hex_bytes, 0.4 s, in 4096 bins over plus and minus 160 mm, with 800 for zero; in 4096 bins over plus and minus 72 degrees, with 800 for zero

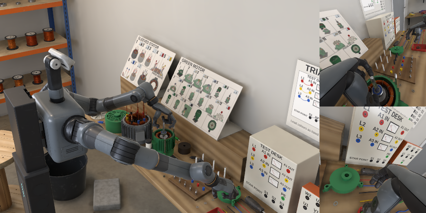R 284 1196 1365, 3 97 22, 100 -3 1, 49, tips 17 14 124, 27 79 125, 6 80 125, -13 40 67. L 25 1097 1772, -1 94 -35, -100 0 3, 28, tips 17 -16 108, 27 -78 109, 6 -44 75, -13 -40 66. Base. Camera 1292, 0 48 88, 100 0 0

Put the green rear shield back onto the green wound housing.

9CF9258EE84077E6667B28008008008008008008008008008008008008698046EB800800800B3D800800800800800800800800800800800800800800800
